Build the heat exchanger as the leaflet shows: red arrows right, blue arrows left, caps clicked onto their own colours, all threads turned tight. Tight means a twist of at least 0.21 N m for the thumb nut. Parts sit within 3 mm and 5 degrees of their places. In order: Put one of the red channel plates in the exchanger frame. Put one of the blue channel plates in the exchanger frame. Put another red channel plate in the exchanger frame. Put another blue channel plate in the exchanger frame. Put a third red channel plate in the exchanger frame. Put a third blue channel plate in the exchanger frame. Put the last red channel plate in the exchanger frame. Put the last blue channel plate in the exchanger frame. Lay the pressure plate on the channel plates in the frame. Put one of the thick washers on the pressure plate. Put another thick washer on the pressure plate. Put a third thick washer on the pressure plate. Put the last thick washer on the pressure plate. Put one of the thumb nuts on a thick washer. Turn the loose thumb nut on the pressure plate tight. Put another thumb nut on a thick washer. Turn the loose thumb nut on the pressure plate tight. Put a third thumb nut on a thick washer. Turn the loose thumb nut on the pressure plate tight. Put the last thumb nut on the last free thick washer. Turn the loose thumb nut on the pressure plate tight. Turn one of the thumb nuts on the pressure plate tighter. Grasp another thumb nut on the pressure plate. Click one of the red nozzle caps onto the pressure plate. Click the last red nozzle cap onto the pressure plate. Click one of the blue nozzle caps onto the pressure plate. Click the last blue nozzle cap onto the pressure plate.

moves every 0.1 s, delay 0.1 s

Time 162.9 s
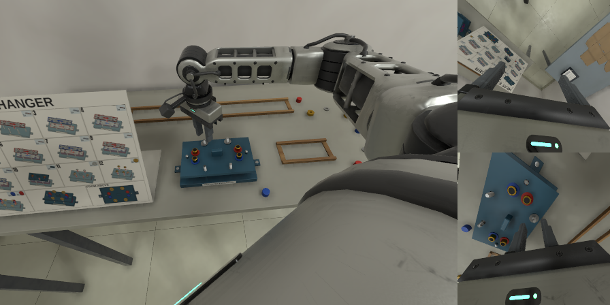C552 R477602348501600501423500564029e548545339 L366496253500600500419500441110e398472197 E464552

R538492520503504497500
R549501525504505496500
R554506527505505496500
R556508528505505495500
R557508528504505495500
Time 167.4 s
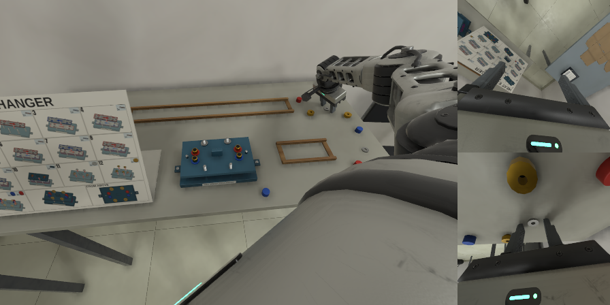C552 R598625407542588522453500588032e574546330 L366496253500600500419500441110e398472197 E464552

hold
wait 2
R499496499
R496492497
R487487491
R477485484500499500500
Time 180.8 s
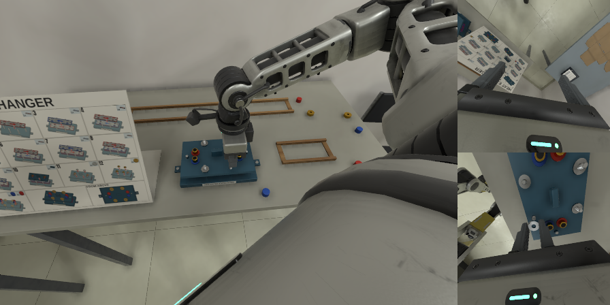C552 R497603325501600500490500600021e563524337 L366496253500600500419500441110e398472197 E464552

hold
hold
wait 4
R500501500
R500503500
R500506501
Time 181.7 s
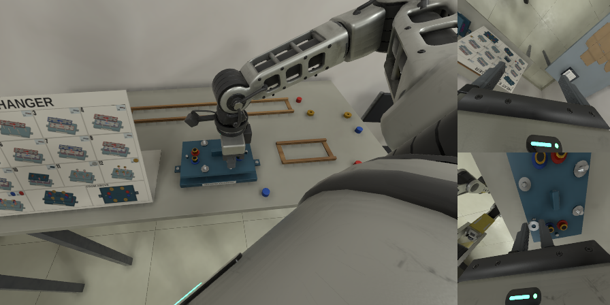C552 R496604325500600500490500600021e562524337 L366496253500600500419500441110e398472197 E464552

R501508501
R501509500
R500510500
R500510500
R500509500
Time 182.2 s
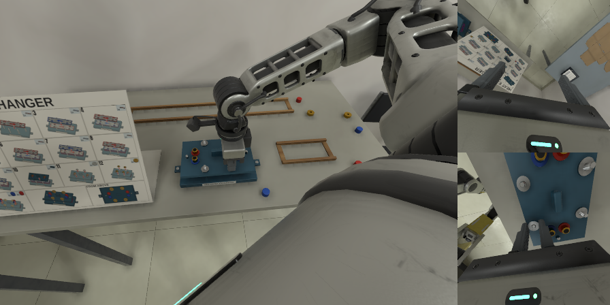C552 R496608325500600500490500600021e561526338 L366496253500600500419500441110e398472197 E464552

R500506500
R500503500
hold
hold
R500500500500500500510
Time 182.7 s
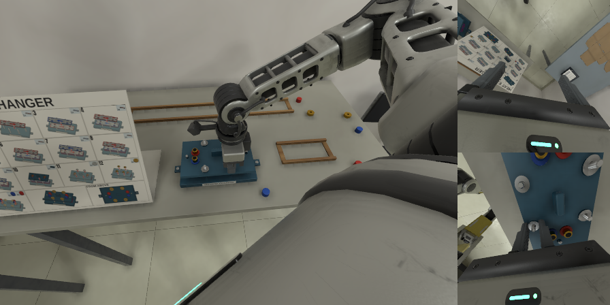C552 R496611325500600500490500600021e561527338 L366496253500600500419500441110e398472197 E464552

R500500500500500500509
hold
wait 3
R500496500
R500490500
R499482499
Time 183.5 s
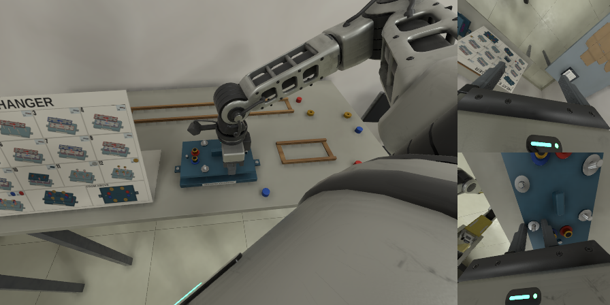C552 R496610325500600500490500600030e561527338 L366496253500600500419500441110e398472197 E464552

R497475497
R491474490
R484477482e483487505
R477484475e471489508
R475491472e465494508
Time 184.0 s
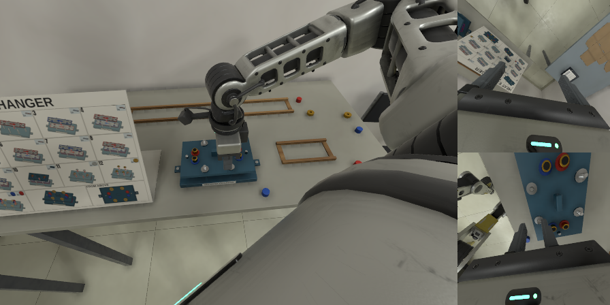C552 R492599321500600500490500600030e559522338 L366496253500600500419500441110e398472197 E464552

R480496477e471497506
R488499486
R494500493
R498500498
hold
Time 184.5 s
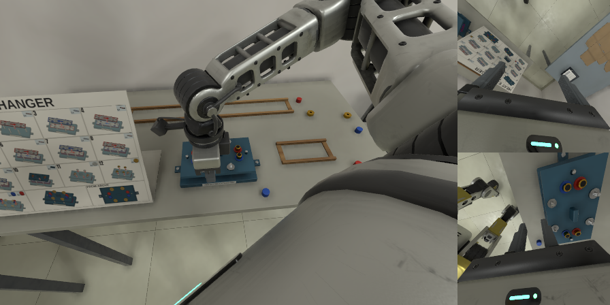C552 R484596311500600500490500600030e546520341 L366496253500600500419500441110e398472196 E464552

hold
hold
B499500501
B491500508
B477500522
L501499497 B462499536
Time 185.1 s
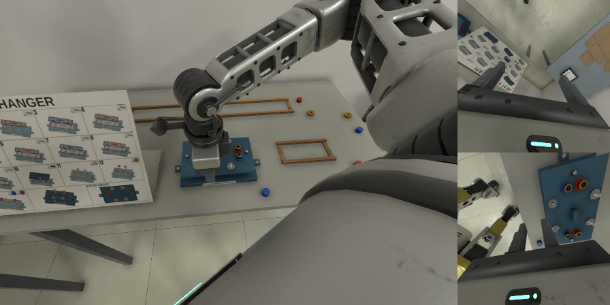C552 R484596310500600500490500599030e546520340 L366496252500600500419500441110e398472195 E464552

L502498494 B450498547
R500499498 B444497552
B445497552
B452498547
B463499536
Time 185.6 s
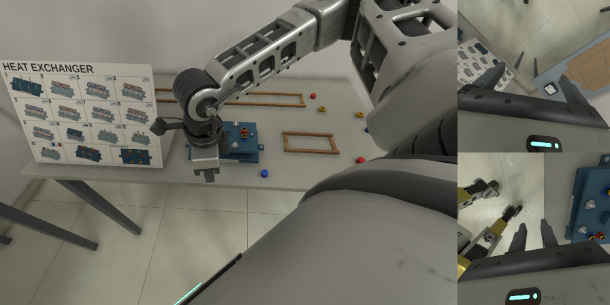C552 R483596306500600500487500599030e544520339 L367496244500600500421500439110e401472189 E464552

B477499522
R500501502 L499501504 B492499510
B501500513
B503500526
B501500543
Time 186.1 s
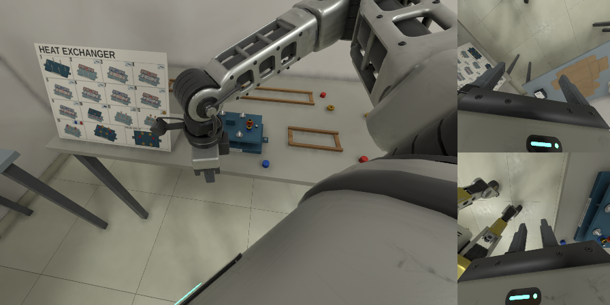C552 R486595309500600500489500599030e547519340 L369495250500600500420500440110e402471193 E464552

L500499496 B500500557
B499500566
R499500500 B499500570
B499500569
L500500499 B500500564
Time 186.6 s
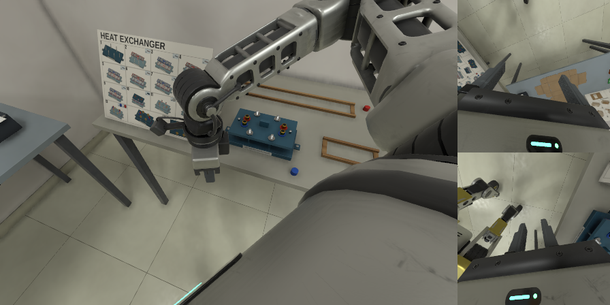C552 R487597309500600500486500599030e548522342 L372497246500600500422500438110e406474190 E464552

B500500555
B500500543
B500500528
R501500500 L501500501 B501500512
L501500503 B505500500
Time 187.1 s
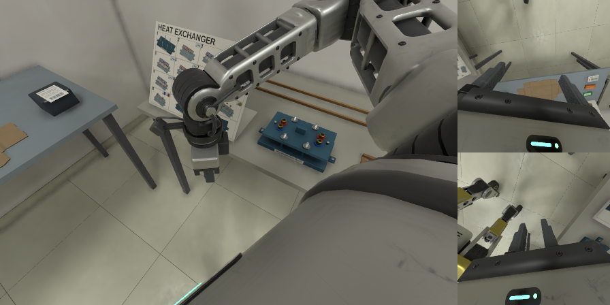C553 R489597308500600500490500599030e551521338 L372497249500600500419500441110e404473193 E464552

B514500495
R500501501 B524500494
B534500492
B543500490
B551500488
